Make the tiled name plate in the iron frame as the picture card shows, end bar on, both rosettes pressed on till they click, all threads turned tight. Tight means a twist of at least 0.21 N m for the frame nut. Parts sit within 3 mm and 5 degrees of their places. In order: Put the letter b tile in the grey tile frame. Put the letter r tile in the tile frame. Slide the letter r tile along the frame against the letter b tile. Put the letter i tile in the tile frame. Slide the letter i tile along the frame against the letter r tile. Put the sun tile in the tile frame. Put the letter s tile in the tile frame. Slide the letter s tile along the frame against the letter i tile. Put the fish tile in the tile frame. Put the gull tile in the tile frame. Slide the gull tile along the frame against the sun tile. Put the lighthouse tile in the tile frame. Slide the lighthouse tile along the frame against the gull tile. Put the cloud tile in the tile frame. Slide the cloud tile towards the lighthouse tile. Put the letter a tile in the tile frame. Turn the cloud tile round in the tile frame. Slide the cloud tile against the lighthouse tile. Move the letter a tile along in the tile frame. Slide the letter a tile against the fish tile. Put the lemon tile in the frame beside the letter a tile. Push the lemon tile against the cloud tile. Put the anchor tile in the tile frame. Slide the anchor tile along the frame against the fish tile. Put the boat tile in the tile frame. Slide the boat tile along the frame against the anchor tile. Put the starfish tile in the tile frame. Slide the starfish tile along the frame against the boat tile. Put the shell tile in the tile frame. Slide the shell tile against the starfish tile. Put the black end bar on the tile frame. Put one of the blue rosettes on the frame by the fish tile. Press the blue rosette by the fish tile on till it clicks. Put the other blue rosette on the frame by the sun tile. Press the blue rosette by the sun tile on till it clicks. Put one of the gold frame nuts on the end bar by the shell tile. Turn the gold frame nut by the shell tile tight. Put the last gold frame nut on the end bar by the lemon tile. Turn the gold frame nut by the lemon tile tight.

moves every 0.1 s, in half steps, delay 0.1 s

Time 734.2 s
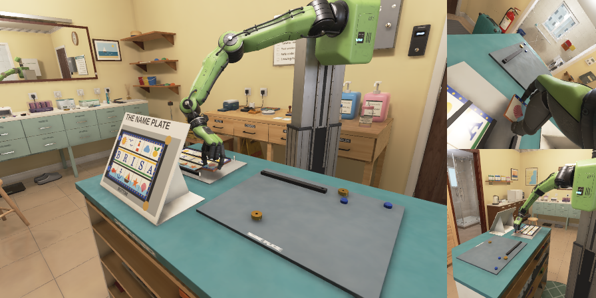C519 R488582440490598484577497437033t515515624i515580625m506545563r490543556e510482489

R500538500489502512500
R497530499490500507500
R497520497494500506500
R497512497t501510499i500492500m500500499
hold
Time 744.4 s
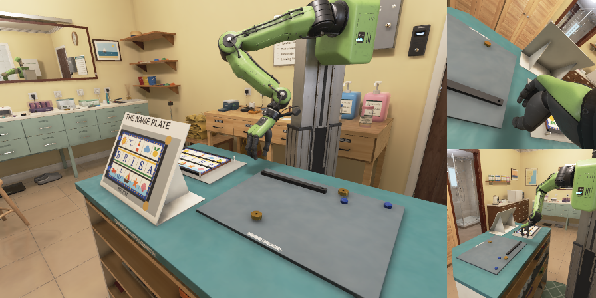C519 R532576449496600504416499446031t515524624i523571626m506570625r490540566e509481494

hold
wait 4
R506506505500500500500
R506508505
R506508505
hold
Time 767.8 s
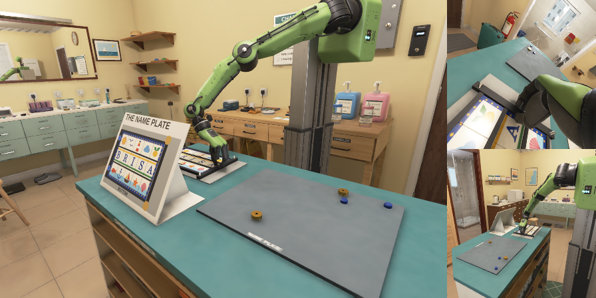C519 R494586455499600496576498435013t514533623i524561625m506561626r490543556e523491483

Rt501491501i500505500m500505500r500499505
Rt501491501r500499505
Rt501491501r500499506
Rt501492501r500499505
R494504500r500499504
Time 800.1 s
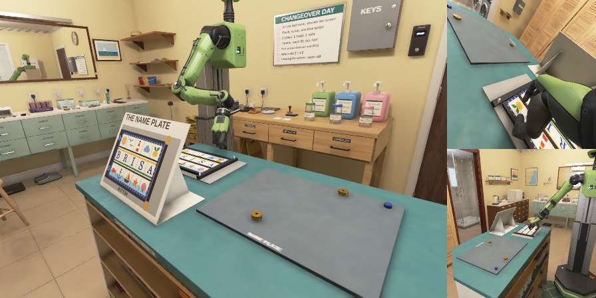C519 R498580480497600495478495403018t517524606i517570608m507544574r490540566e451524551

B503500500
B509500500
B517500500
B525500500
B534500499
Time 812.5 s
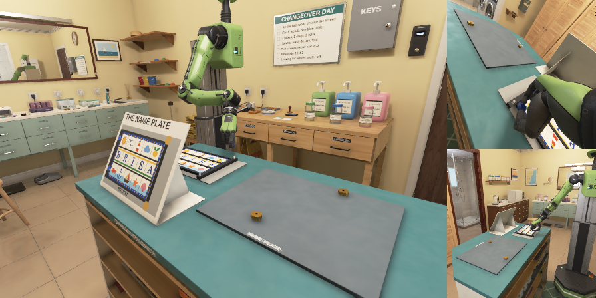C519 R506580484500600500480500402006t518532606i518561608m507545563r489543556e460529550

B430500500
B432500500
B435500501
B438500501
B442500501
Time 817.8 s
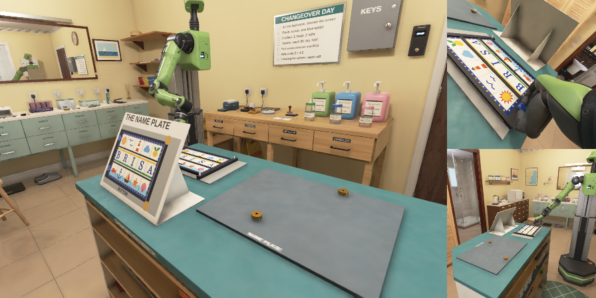C519 R445588514503600496462498408006t518532606i518561608m507545563r489543556e406526595

R500504500
hold
R502504501500498500500
R502504501
R499504502500498500500
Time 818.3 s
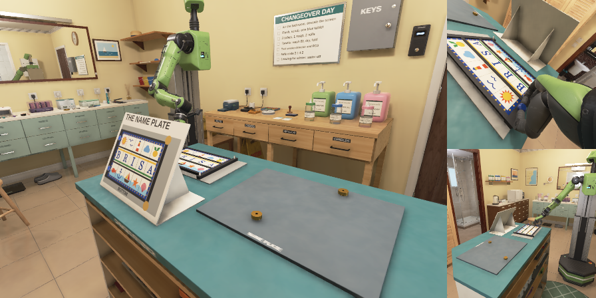C519 R446589514505600495464497407006t518532606i518561607m507545563r489543556e405526595

hold
hold
hold
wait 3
R499502498
hold
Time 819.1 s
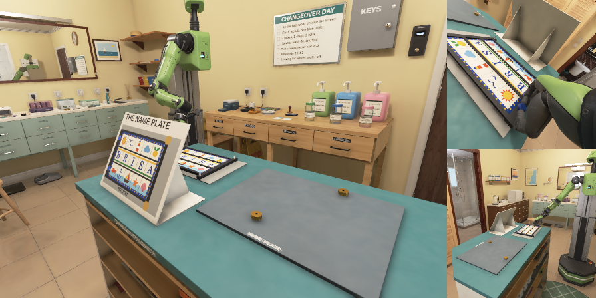C519 R445589514505600495464497407006t518532606i518561607m507545563r489543556e405526596

hold
R500500500
hold
R500502500500498500500
R500504500
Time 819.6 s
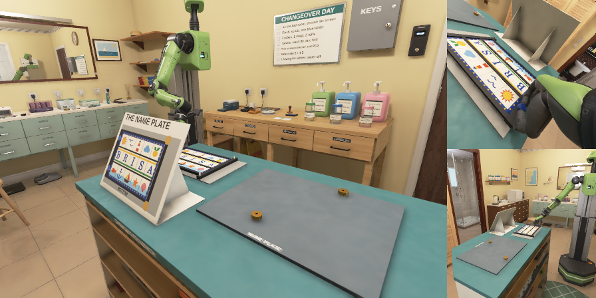C519 R445589514505600495464497407006t518532606i518560607m507545563r489543556e405526595

hold
hold
Rt500503499i501496498
Rt500501500i500499500
Rt500499500i500501500
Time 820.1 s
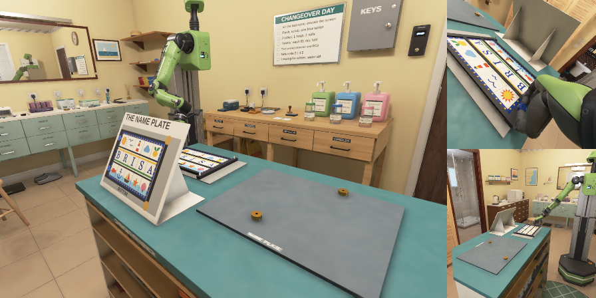C519 R445589514505600495465497406006t518532606i519560607m507545563r489543556e405526596

Rt500497500i500502500
R499504498t500496501i500503499
Rt500495501i500504500
Rt499493501i499506500m500499505r500498504
Rt499493501m500498507r500499505
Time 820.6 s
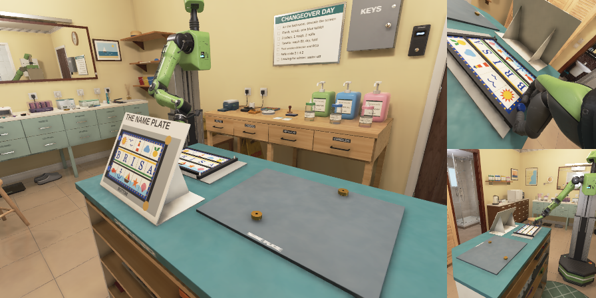C519 R445590513505600495465497406011t518528607i518564607m507545563r489543556e405526596

Rt499495500m500498507r501499505
Rt499497499m500500506r501499505
R499498502i499501500r500499505
R499488502501500504500m499501503r500499504
R500480500502500507500t500502500
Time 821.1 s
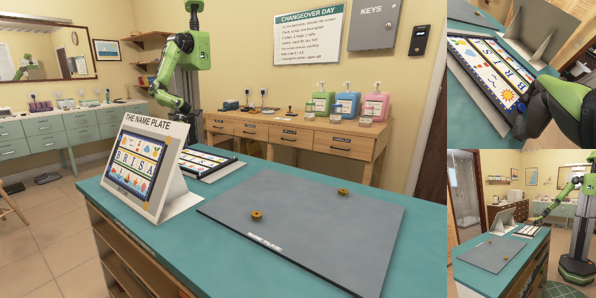C519 R445590514505600495465497406020t517521606i517569607m507543573r490541564e405526596

R502480501502500507500t500503501m500500501
R503486505503500505500
R509490515503500503500
R510494523504500501500
R510498523504500501500
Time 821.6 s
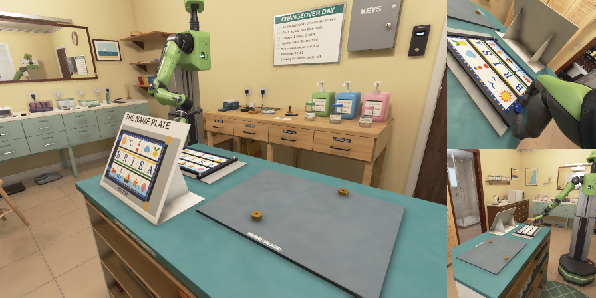C519 R446586515500600498465498406018t517524607i517570607m506543574r490540566e405526595

R508500519
R506500510502500501500
hold
hold
hold
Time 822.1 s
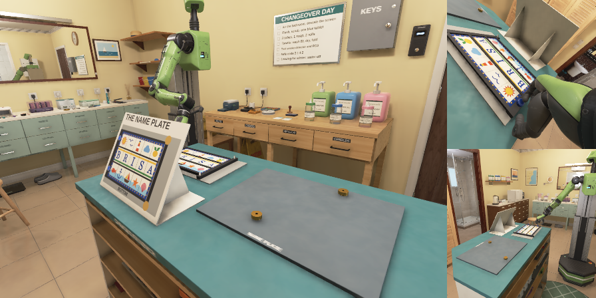C519 R447586519500600500465500406017t517524607i517570607m506543574r490540566e405527596

R501504502
R501510502501500498500
R500514500501498498500
R498514499
R499516502501496498500
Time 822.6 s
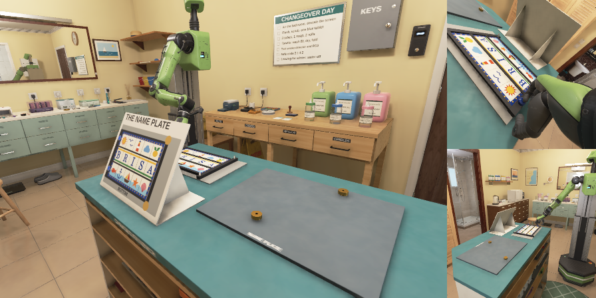C519 R447587519501600500466500406017t517524607i517569606m506543574r490540566e405527597

R499522502501496498500i500501502
R499524502
R499524502502498499500i499501504
R499524502
Ri499502505
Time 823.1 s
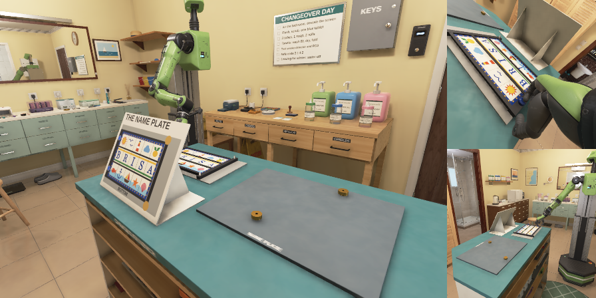C519 R447588519503600498468499405016t516524607i517568605m506543574r490540566e405527597

Ri499503506
hold
R501522504506500502500i499504507
R501512504505502503500i499505507
R501500502507504506500
R501494496505506505500
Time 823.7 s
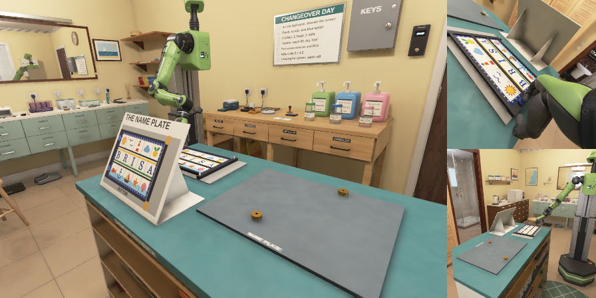C519 R447587519502600498467499405016t516524607i517568608m506543574r490540566e404527597

R499494489503508503500i498506504
R493496478501508502500i498505502
R491502473501506502500i499503500
R495508478i501498497
R498516491501498498500i501497496
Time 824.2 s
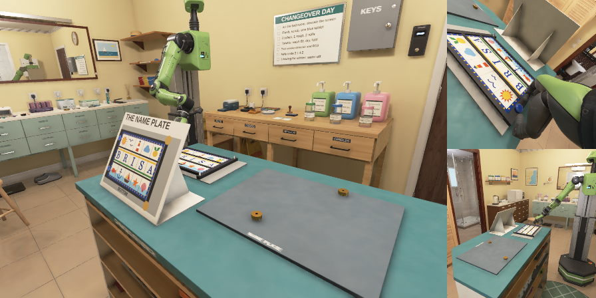C519 R446587514499600500462500408019t516524607i516573612m506543574r490540566e407526594

R500518500i501497497
R498516501501496498500
R498508499500496500500i500499499
hold
hold
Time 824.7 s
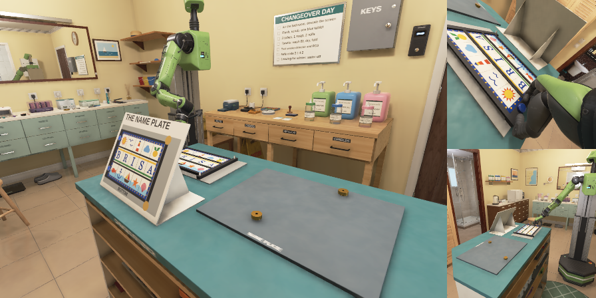C519 R446590514500600500465500406017t516524607i517569608m506543574r490540566e408527594

hold
Rt501504500i500496501
hold
Ri501495500
Rt501503500i501495500
Ri500495500
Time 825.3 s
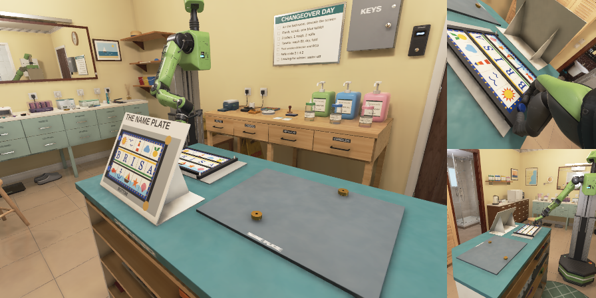C519 R446590514500600500465500406011t517528607i518565608m506543574r490540566e408527594

Rt500502500i500495500
Rt500500499i501495500
Ri501499499
Rt500502498i500497498m500500497r500500498
Rr500500497
Rt500504499i500496499m500500497
Rm500500497r500500497
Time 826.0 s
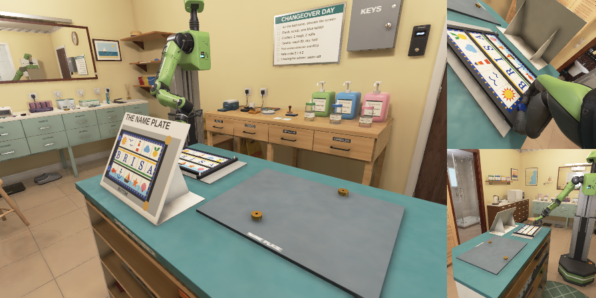C519 R446590514500600500465500406007t518530606i518561607m507543572r490540564e408527594

R501498496m500500497r500500497
R501498496501500502500m500500497
R501496496i501496498m500500497r500500497
R501496496
Rm500500497r500501498
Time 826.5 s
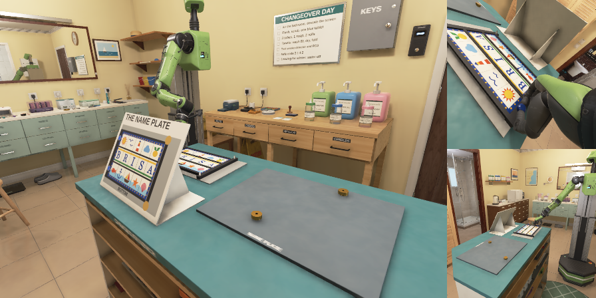C519 R446590514499600501465500406006t518531607i518560608m507543567r490540560e409527594

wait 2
Rt500501499i500498499m500501500
Rt499500500i500499500m500500501r500499500
Rt500498500i500502500
Rt500497500i500503500
Rt500496500i500504500
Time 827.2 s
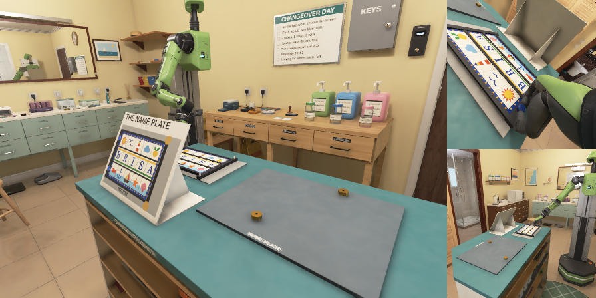C519 R446589514499600501465500406008t517530608i518561609m507544565r490541558e409527594

Rt500493500i499508499m500500502r500500502
Rm500500505r500500505
Rt500498499m500500506r500499506
Rt500501499m500500506r500500505
Rt500502499r500500503
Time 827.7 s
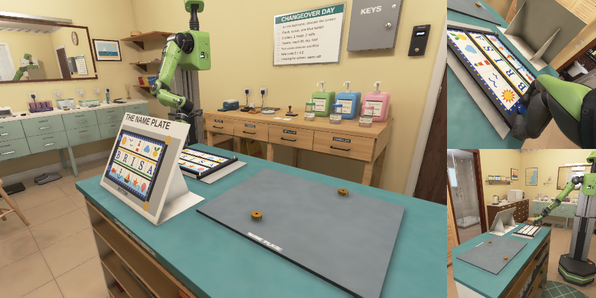C519 R446589513499600501465500406019t517522607i517569607m507543570r490540562e409527594

R501496502
R501486502r500500501
R500472500498502501500
R500458500497502503500m500500501
R499458502497500503500
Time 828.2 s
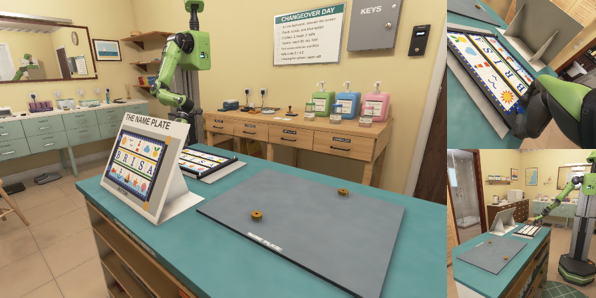C519 R446587513498600500464499407017t517524606i517570607m507543574r490540566e408526593

R501466502497500503500
R502480501
R502490501
hold
R500500500
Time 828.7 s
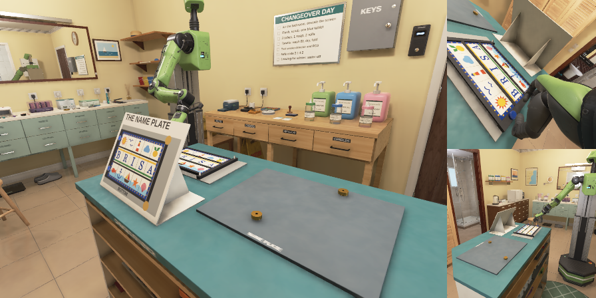C519 R446579513496600498464497407017t517524606i517570607m507543574r490540566e406525592

hold
Rt500499501i500501502
Rt500494509i498508511
Rt502482517i497521517
Rt499471516i498528514
Rt498471507i500523505
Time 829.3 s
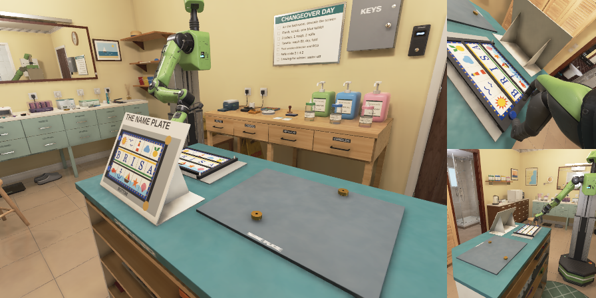C519 R446579513496600498464497407037t518513620i514586623m507543574r490540566e406525592

Ri501513499
Rt498491498i501506498
hold
hold
Ri500501500
hold
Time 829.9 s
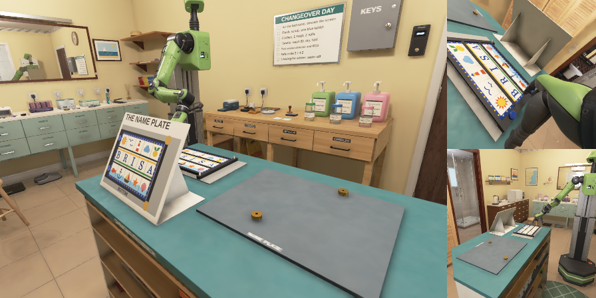C519 R446579513496600498464497407072t515487623i515606623m507543574r490540566e406525592

hold
R487502493501508502500t500504501i500490502
R473504485503516503500t500512502i500482502
R458506477507528506500t500512501i500483501
R447508474508534508500t500513500i500488500
R445508473508534508500t500510500i500495500
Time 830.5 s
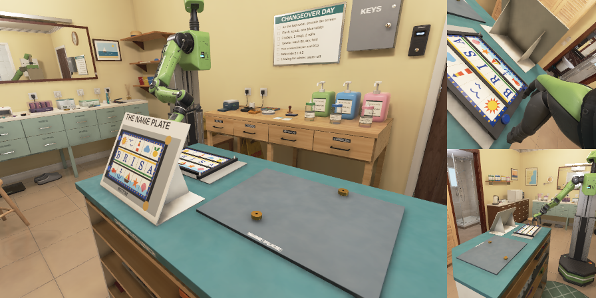C519 R440580510493600502451498413052t515499625i515588625m507543574r490540566e408524590

R450508477507530506500t500502500i500496500
R469510486504520501500t500506500i500492500m500500498r500500498
R485516496499508498500t500501500i500499500m499500500r500500501
R496526501495502495500t500507500i500496500m500500499r500500499
R497530503494500492500t500502500i500504500m500500501r500500501
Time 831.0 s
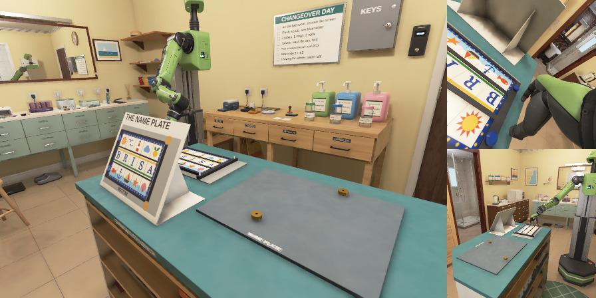C519 R431584506492599507436500423040t515507624i515581625m506543574r490540565e413521585

R499526502494500492500
R500518500495500495500
R505508497495500495500
R510502494495500495500
R513498491493500494500
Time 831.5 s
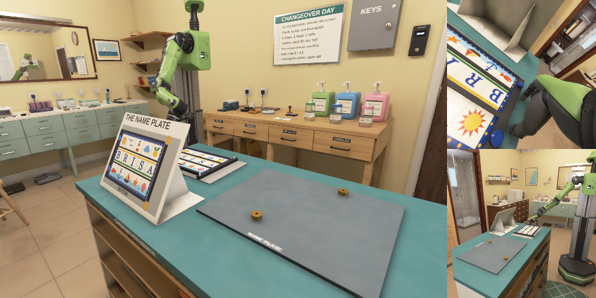C519 R432589506498600502436500423039t515509624i515584625m506543574r490540566e412523587

R513498489494502492500
R513500489494502492500
R513500489492500492500
R516498486492500490500t503500500
R520498485490500489500
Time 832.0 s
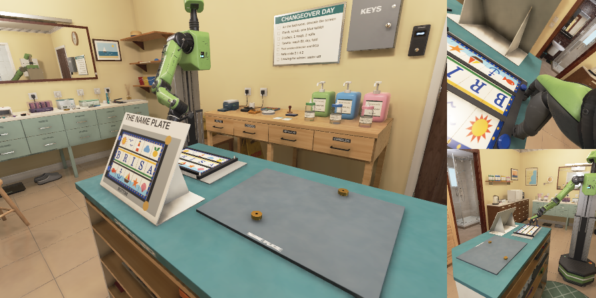C519 R434589504504600497435500424039t511509624i513584625m506543574r490540566e412523587

R523498481490500489500t506500500
R526498478489500487500t507500501
R529498476491498487500t508500501
R525498482492498492500t509500501i504500501
R513496491499498498500t510500501
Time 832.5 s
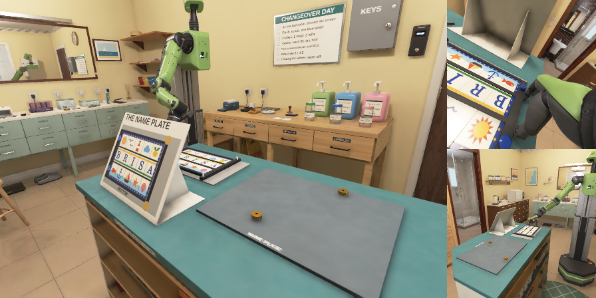C519 R437589501512599490434500425039t509510624i513585625m506543574r490540566e412523587

R502494499501500502500t510499501i504499501
R500486500504500507500t511499500i504498500
R501476498506502508500t505502500i501497500
R505458495509502513500t502507500i499494500m500500497r500500498
R505442495512502516500i499494500r500500497
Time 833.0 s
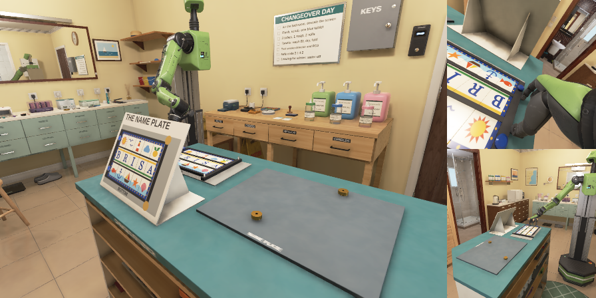C519 R437587501507599493433500425038t514511624i516583626m506543574r490540566e413523587

R502446499514500516500t501497500i499502500m500500501r500500501
R498462499512500511500r500500502
R498480499507500506500
hold
hold
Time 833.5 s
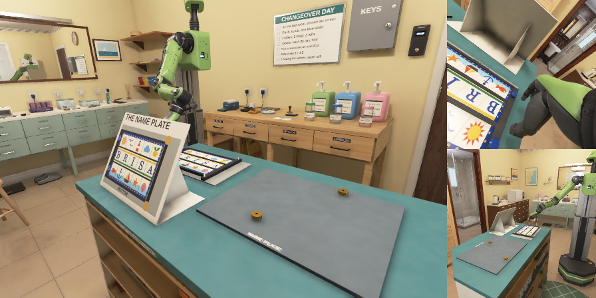C519 R437577501498600502433500425039t515510624i515584626m506543575r490540566e416520582

hold
R510500501502492501500t500506500i500494500
R523502500503480503500i500491500
R541504502505464503500i500496500
R559506503507450506500t500504500i500496500
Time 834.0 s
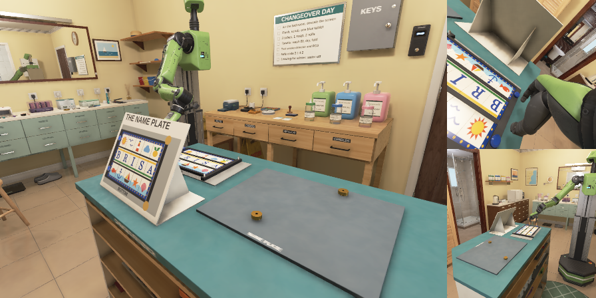C519 R440577501496600503440500420031t515514624i515578626m506543575r490540566e416520582

R571506506506440508500t500503500
R573502505506436510500t500499500
R573500505501434513500t500505499i500493499m500500498r500500499
R574498503499434512500t500502500i500499500m500500499r500500501
R571496504496438514500i500501500r500500501
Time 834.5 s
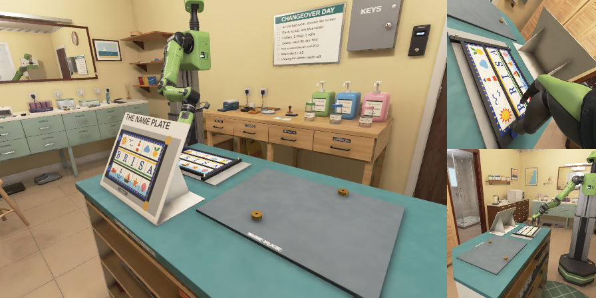C519 R457578502485599502491501400025t515518624i515573625m506543574r490540566e421523585

R565494504495444513500m500500501r500500501
R551494503493456511500
R534494503494472507500r500500499
R516498502497486503500
R506500502
